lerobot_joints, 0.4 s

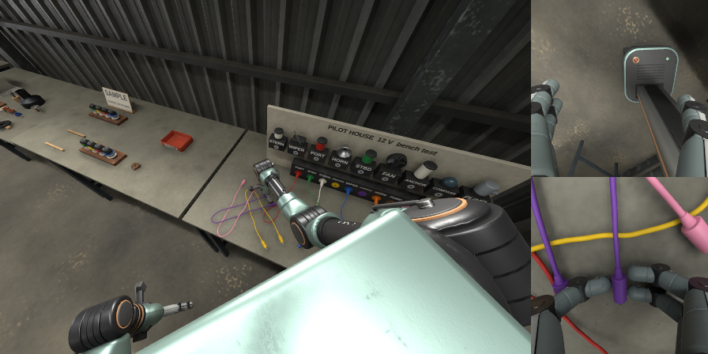R joints 24 -1 57 -6 -81 7, 534 -245 1, -1 -8 -100, 99 -10 0, 16, tips 0 -18 130, 12 16 131, -12 15 131. L joints -33 7 139 7 -105 91, 232 248 131, 0 -1 -100, -9 -100 1, 126, tips 0 75 145, 12 -74 147, -12 -74 147. Torso joints 906. Base. Head -26 53. Camera 119 -32 798, 54 -26 -80, -44 -90 0
{"right_j1.pos": 24.0, "right_j2.pos": -1.4, "right_j3.pos": 56.9, "right_j4.pos": -6.2, "right_j5.pos": -81.3, "right_j6.pos": 7.3, "right_grip.pos": 13, "right_thumb_x.pos": 0.0, "right_thumb_y.pos": -17.7, "right_thumb_z.pos": 129.7, "right_index_x.pos": 11.5, "right_index_y.pos": 15.6, "right_index_z.pos": 130.7, "right_middle_x.pos": -11.5, "right_middle_y.pos": 15.3, "right_middle_z.pos": 130.9, "left_j1.pos": -33.4, "left_j2.pos": 7.2, "left_j3.pos": 138.7, "left_j4.pos": 7.0, "left_j5.pos": -105.1, "left_j6.pos": 90.8, "left_grip.pos": 100, "left_thumb_x.pos": 0.0, "left_thumb_y.pos": 75.1, "left_thumb_z.pos": 145.4, "left_index_x.pos": 11.5, "left_index_y.pos": -74.1, "left_index_z.pos": 146.5, "left_middle_x.pos": -11.5, "left_middle_y.pos": -74.1, "left_middle_z.pos": 146.5, "t1.pos": 905.6, "forward.pos": 0.0, "left.pos": 0.0, "turn_left.pos": 0.0, "pan.pos": -25.8, "tilt.pos": 53.4}

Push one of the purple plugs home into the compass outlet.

{"right_j1.pos": 23.9, "right_j2.pos": -1.4, "right_j3.pos": 57.0, "right_j4.pos": -6.2, "right_j5.pos": -81.3, "right_j6.pos": 7.3, "right_grip.pos": 0, "right_thumb_x.pos": 0.0, "right_thumb_y.pos": -17.3, "right_thumb_z.pos": 130.0, "right_index_x.pos": 11.5, "right_index_y.pos": 7.7, "right_index_z.pos": 130.8, "right_middle_x.pos": -11.5, "right_middle_y.pos": 12.8, "right_middle_z.pos": 130.2, "left_j1.pos": -33.4, "left_j2.pos": 7.2, "left_j3.pos": 138.7, "left_j4.pos": 7.0, "left_j5.pos": -105.1, "left_j6.pos": 90.8, "left_grip.pos": 100, "left_thumb_x.pos": 0.0, "left_thumb_y.pos": 75.2, "left_thumb_z.pos": 145.4, "left_index_x.pos": 11.5, "left_index_y.pos": -74.1, "left_index_z.pos": 146.5, "left_middle_x.pos": -11.5, "left_middle_y.pos": -74.1, "left_middle_z.pos": 146.5, "t1.pos": 905.6, "forward.pos": -0.1, "left.pos": 0.1, "turn_left.pos": 0.0, "pan.pos": -25.8, "tilt.pos": 53.3}
